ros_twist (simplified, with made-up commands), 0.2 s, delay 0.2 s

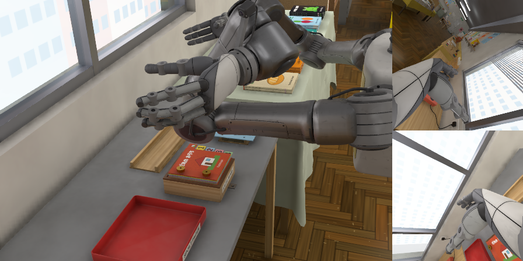R 609 -107 436, 30 95 4, 88 -26 -41, 104, tips 9 -10 133, 25 112 135, 7 113 135, -11 113 131. L 413 557 547, 92 39 -1, 39 -91 17, 104, tips 9 10 133, 25 -112 135, 6 -113 135, -11 -113 131. Base. Camera 70 1133 816, 37 -80 -47, -92 -40 -5

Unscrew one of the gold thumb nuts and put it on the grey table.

right_twist: {linear: {x: 0.000, y: 0.000, z: 0.000}, angular: {x: 0.00, y: 0.00, z: 0.00}}
right_gripper: {position: 0.104}
right_thumb: {thumb_x: 0.000, thumb_y: 0.000, thumb_z: 0.000}
right_index: {index_x: 0.000, index_y: 0.000, index_z: 0.000}
right_middle: {middle_x: 0.000, middle_y: 0.000, middle_z: 0.000}
right_ring: {ring_x: 0.000, ring_y: 0.000, ring_z: 0.000}
left_twist: {linear: {x: 0.000, y: 0.000, z: 0.000}, angular: {x: 0.00, y: 0.00, z: 0.00}}
left_gripper: {position: 0.104}
left_thumb: {thumb_x: 0.000, thumb_y: 0.000, thumb_z: 0.000}
left_index: {index_x: 0.000, index_y: 0.000, index_z: 0.000}
left_middle: {middle_x: 0.000, middle_y: 0.000, middle_z: 0.000}
left_ring: {ring_x: 0.000, ring_y: 0.000, ring_z: 0.000}
cmd_vel: {linear: {x: 0.001, y: 0.093}, angular: {z: 0.10}}
